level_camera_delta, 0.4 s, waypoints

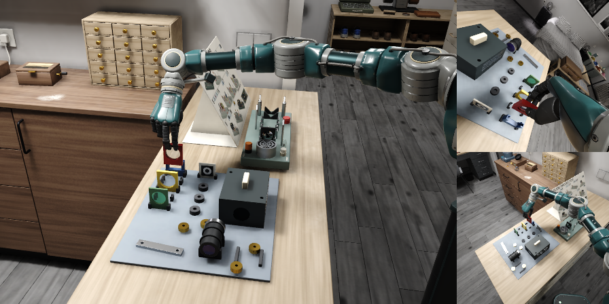R -142 567 1051, -1 100 -1, -14 -1 -99, 7, tips 15 35 124, 24 57 126, 6 57 125, -10 41 57, -22 41 52. Base. Camera 695, 1 49 87, 100 -2 0

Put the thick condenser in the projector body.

R536468584500500499493t503521492i497488495m500491495r499501499l500501499 B500500500
